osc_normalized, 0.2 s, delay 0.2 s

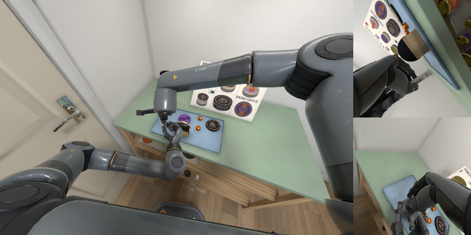R 490 125 955, -3 0 -100, 97 22 -3, 4, tips 17 36 124, 24 55 125, 6 58 124, -14 43 56. L 485 115 901, 66 75 -8, -75 66 5, 11, tips 17 -32 124, 25 -59 125, 6 -61 124, -13 -40 62. Base. Camera 127 11 1401, 65 9 -75, 14 -99 0

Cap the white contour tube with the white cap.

[0.008, 0.001, -0.002, -0.014, 0.005, -0.424, 1.00, 0.004, 0.043, -0.021, 0.000, -0.021, -0.006, 0.000, -0.022, -0.008, 0.000, 0.000, 0.000, 0.000, 0.000, 0.000, 0.000, 0.000, 0.000, 1.00, 0.007, -0.037, -0.013, -0.004, 0.025, -0.010, 0.000, 0.024, -0.007, 0.000, -0.003, -0.010, 0.000, 0.000, 0.000]
